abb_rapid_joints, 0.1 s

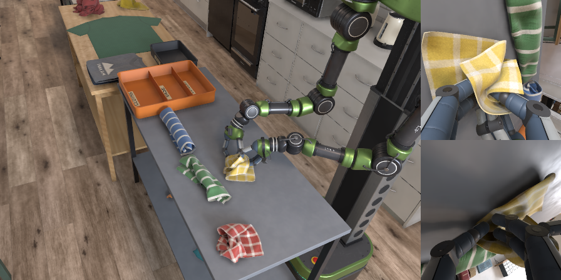R joints 12 -3 97 12 -56 -126, 551 -203 19, 31 64 -71, -63 69 35, 4, tips 0 -11 146, 12 10 147, -12 10 146. L joints -45 1 88 -69 -20 -110, 540 -140 57, 61 -29 -74, 66 -32 67, 0, tips 0 4 141, 12 -4 144, -12 -7 144. Torso joints 688. Base. Camera 1146 742 1083, -34 -67 -65, -91 41 5
T_ROB_R: MoveAbsJ [11.8,-2.7,97.3,12.0,-56.2,-125.7], vmax, fine, tool0;
T_ROB_R: g_MoveTo 3.5;
T_ROB_R: Set_thumb [0.0,-10.7,145.6];
T_ROB_R: Set_index [11.5,9.9,146.7];
T_ROB_R: Set_middle [-11.5,9.9,146.4];
T_ROB_L: MoveAbsJ [-44.7,1.3,88.2,-69.2,-20.3,-109.7], vmax, fine, tool0;
T_ROB_L: g_MoveTo 0.0;
T_ROB_L: Set_thumb [0.0,3.9,140.7];
T_ROB_L: Set_index [11.5,-4.5,144.2];
T_ROB_L: Set_middle [-11.5,-6.8,144.3];
Set_torso [687.6];
Set_base [0.0,0.0,0.0];

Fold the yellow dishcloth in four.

T_ROB_R: MoveAbsJ [11.8,-2.7,97.2,12.0,-56.2,-125.6], vmax, fine, tool0;
T_ROB_R: g_MoveTo 5.3;
T_ROB_R: Set_thumb [0.0,-11.9,145.2];
T_ROB_R: Set_index [11.5,10.1,145.9];
T_ROB_R: Set_middle [-11.5,10.2,146.1];
T_ROB_L: MoveAbsJ [-44.7,1.3,88.2,-69.1,-20.3,-109.9], vmax, fine, tool0;
T_ROB_L: Set_thumb [0.0,-15.1,128.5];
T_ROB_L: Set_index [11.5,11.8,135.1];
T_ROB_L: Set_middle [-11.5,11.3,135.0];
